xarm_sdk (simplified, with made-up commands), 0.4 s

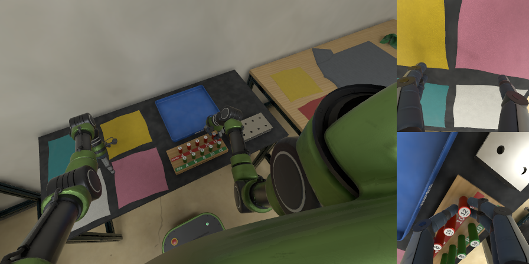R 503 -318 68, -1 -2 -100, -78 -62 2, 15, tips 0 -16 145, 12 17 147, -12 14 147. L 600 221 85, 0 0 -100, -100 0 0, 126, tips 0 75 145, 12 -74 147, -12 -74 147. Base. Camera 95 -29 945, 45 -22 -86, -43 -90 0
right.set_servo_cartesian([503.1, -317.7, 67.7, 179.0, -0.3, -51.4])
right.set_gripper_position(100)
right.move_thumb(0.0, -16.5, 145.0)
right.move_index(11.5, 16.8, 146.8)
right.move_middle(-11.5, 14.1, 146.9)
left.set_servo_cartesian([599.9, 220.6, 85.0, -180.0, -0.1, -90.1])
left.set_gripper_position(850)
left.move_thumb(0.0, 75.2, 145.4)
left.move_index(11.5, -74.1, 146.5)
left.move_middle(-11.5, -74.1, 146.5)
base.move(0.0, 0.0, 0.0)

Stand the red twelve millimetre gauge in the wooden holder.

right.set_servo_cartesian([503.0, -317.8, 67.0, 178.9, -0.3, -51.4])
right.set_gripper_position(244)
right.move_thumb(0.0, -27.0, 145.7)
right.move_index(11.5, 26.2, 146.5)
right.move_middle(-11.5, 25.6, 146.7)
left.set_servo_cartesian([600.1, 220.7, 84.9, -180.0, 0.0, -90.1])
